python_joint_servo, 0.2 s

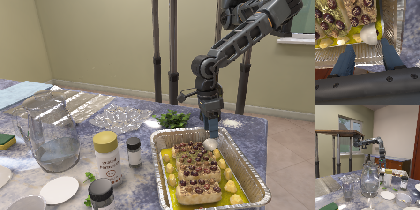R joints 5 104 121 87 81 65 12, 800 -355 91, 12 10 -99, -98 16 -11, 54. Torso joints 434. Camera 1432 -697 528, -88 22 -43, 25 97 -4
arm.servo_j([0.084, 1.821, 2.120, 1.525, 1.405, 1.141, 0.205])
arm.gripper.move(0.054)
torso.move(0.434)

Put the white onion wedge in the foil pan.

arm.servo_j([0.067, 1.874, 2.080, 1.544, 1.361, 1.183, 0.222])
arm.gripper.move(0.075)
